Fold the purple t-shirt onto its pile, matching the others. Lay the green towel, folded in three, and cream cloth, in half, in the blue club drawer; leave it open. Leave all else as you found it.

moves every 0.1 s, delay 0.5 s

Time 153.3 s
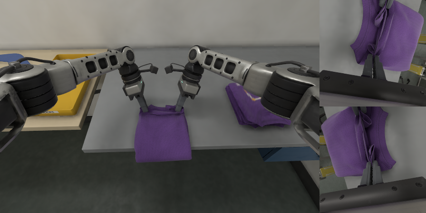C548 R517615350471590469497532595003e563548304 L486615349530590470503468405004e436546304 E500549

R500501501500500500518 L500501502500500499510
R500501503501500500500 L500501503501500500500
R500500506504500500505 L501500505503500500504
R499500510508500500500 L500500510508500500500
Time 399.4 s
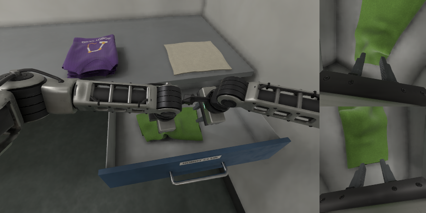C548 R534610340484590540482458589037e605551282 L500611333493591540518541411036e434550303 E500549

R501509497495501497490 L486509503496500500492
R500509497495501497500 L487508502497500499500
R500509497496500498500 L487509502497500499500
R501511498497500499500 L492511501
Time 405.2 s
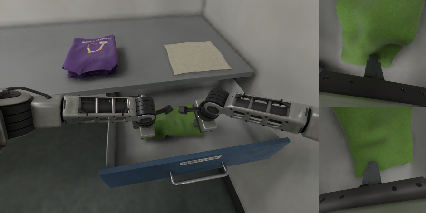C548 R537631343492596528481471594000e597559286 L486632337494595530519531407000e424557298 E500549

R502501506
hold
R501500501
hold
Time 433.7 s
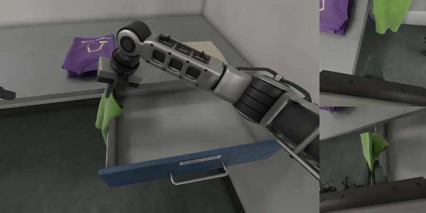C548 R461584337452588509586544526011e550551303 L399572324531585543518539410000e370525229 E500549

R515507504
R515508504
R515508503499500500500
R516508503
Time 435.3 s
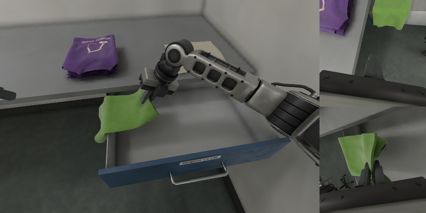C548 R486597343452588503585546524011e569559299 L399572324531585543518539410000e370525229 E500549

hold
hold
hold
hold
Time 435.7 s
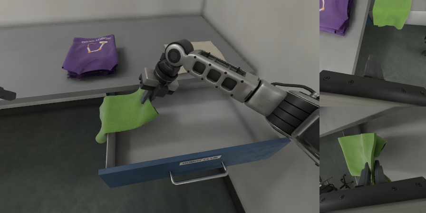C548 R486597343452588503586546524011e569559299 L399572324531585543518539410000e370525229 E500549

hold
hold
hold
hold
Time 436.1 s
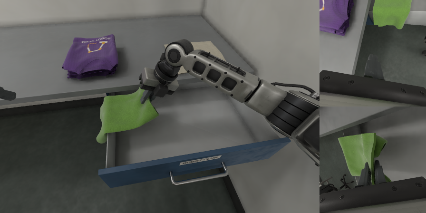C548 R486597343452588503586546524011e569559299 L399572324531585543518539410000e370525229 E500549

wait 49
R505503501499501499500
R510507502
R512509502
R512508502500500499500
R511508502
R511508503
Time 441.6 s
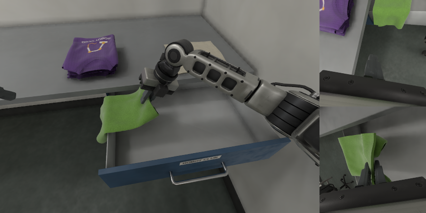C548 R486597343452588503586546524011e569559299 L399572324531585543518539410000e370525229 E500549

R512508503499501499500
R512508503
R511508502
R511508502500500499500
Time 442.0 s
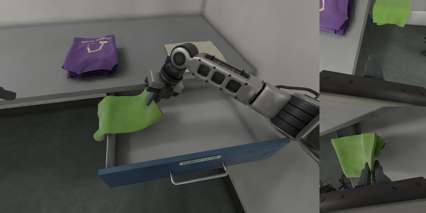C548 R491600344454589502586544523011e572560298 L399572324531585543518539410000e370525229 E500549

R511508503
R511507503499501499500
R511506503499501499500
R511506503
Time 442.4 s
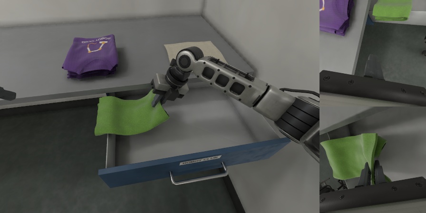C548 R496604345455589502587544522011e574560296 L399572324531585543518539410000e370525229 E500549

R512507503500500499500
R512507503
R511507503499501499500
R510507503499501499500
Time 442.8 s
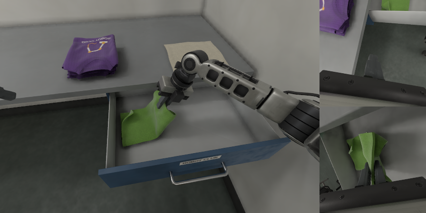C548 R500607346456590502588543522011e576561295 L399572324531585543518539410000e370525229 E500549

R511507503
R512506503500500499500
R512505503500500498500
R512505503
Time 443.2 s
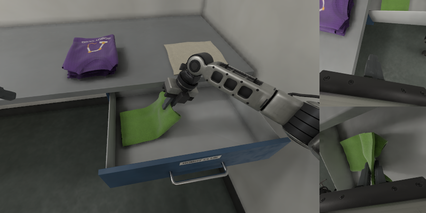C548 R506610348457590502588541522011e578562294 L399572324531585543518539410000e370525229 E500549

R512505503
R512505503500501499500
R512505503500501498500
R513505503
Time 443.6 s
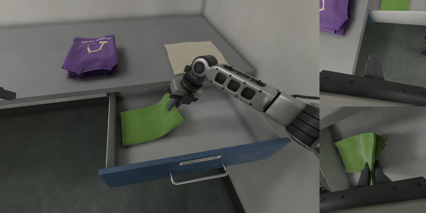C548 R510613349459591501589540522011e580562293 L399572324531585543518539410000e370525229 E500549

R513506503500500499500
R513505503500500499500
R512505503500501498500
R512505503
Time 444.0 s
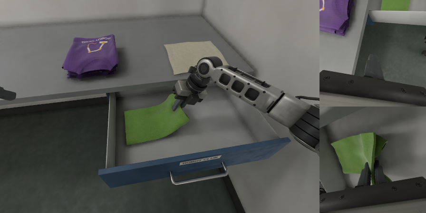C548 R516616350460592501590538521011e582562293 L399572324531585543518539410000e370525229 E500549

R513505503500500498500
R514504503500500498500
R514504504500500497500
R513504504500501497500
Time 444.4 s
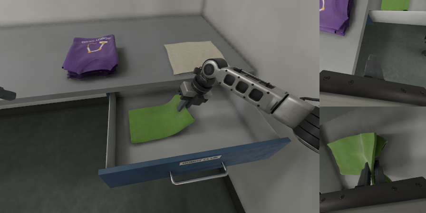C548 R521617352461592501590538521011e583562292 L399572324531585543518539410000e370525229 E500549

R513504503500501497500e504496501
R514504503e505495501
R514503504500500498500
R512503504500500498500
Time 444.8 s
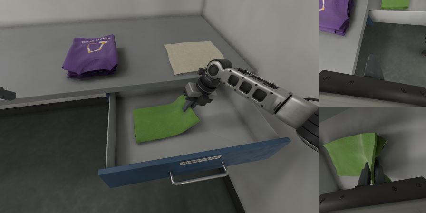C548 R527620353464593501591535521011e585562291 L399572324531585543518539410000e370525229 E500549

R508502502500500498500
hold
R500500500
hold
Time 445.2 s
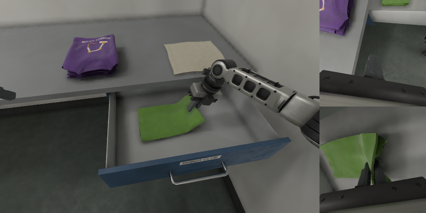C548 R532621355467594502592532521011e586561291 L399572324531585543518539410000e370525229 E500549

hold
hold
R503504501
R505508501
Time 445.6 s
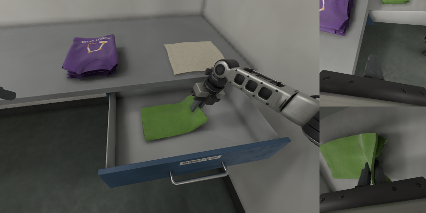C548 R535622355468595501593531521011e587560291 L399572324531585543518539410000e370525229 E500549

R506510502500500499500
R506509502
R506509502
R506508501
R504505501
